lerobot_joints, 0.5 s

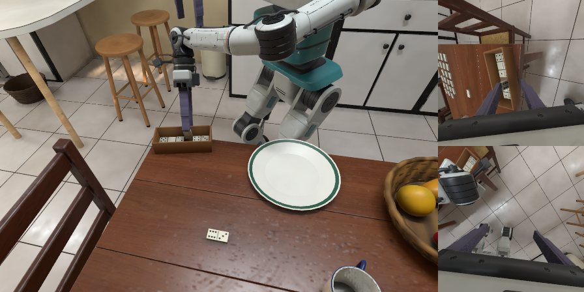R joints 110 41 -85 114 111 -100 76, 375 -148 267, 0 0 -100, 0 -100 0, 128. L joints 81 6 -99 76 59 -99 39, 541 94 50, 29 45 -85, -46 -71 -53, 55. Torso joints 318. Camera 760 665 567, -35 -60 -72, -84 54 -4
{"right_j1.pos": 109.7, "right_j2.pos": 40.7, "right_j3.pos": -85.2, "right_j4.pos": 113.8, "right_j5.pos": 111.0, "right_j6.pos": -99.7, "right_j7.pos": 75.6, "right_grip.pos": 100, "left_j1.pos": 80.8, "left_j2.pos": 5.7, "left_j3.pos": -98.6, "left_j4.pos": 76.1, "left_j5.pos": 58.6, "left_j6.pos": -99.2, "left_j7.pos": 39.2, "left_grip.pos": 43, "t1.pos": 318.1}

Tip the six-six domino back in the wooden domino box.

{"right_j1.pos": 109.7, "right_j2.pos": 40.6, "right_j3.pos": -85.2, "right_j4.pos": 113.8, "right_j5.pos": 111.0, "right_j6.pos": -99.7, "right_j7.pos": 75.6, "right_grip.pos": 100, "left_j1.pos": 80.8, "left_j2.pos": 5.4, "left_j3.pos": -97.0, "left_j4.pos": 77.1, "left_j5.pos": 59.7, "left_j6.pos": -99.8, "left_j7.pos": 39.7, "left_grip.pos": 42, "t1.pos": 318.0}
